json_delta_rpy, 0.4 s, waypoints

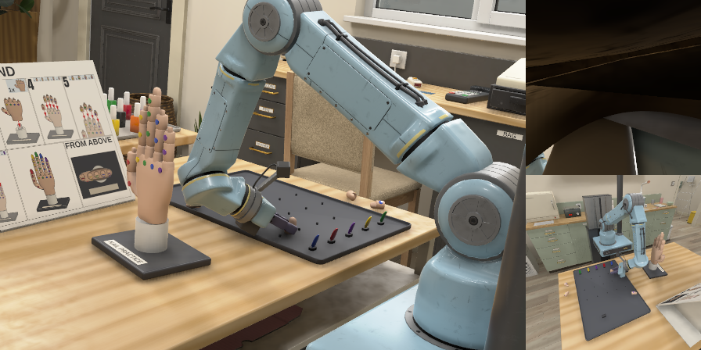R 465 -117 21, -44 -76 -47, 87 -50 0, 21. Base. Camera -269 901 466, 60 -75 -27, -76 -64 10

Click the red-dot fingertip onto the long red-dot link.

{"arm": {"position": {"x": -1.5, "y": 1.6, "z": -2.4}, "grip": 0.49}, "base": {"forward": 0.0, "left": -0.1, "turn_left": 0.0}}
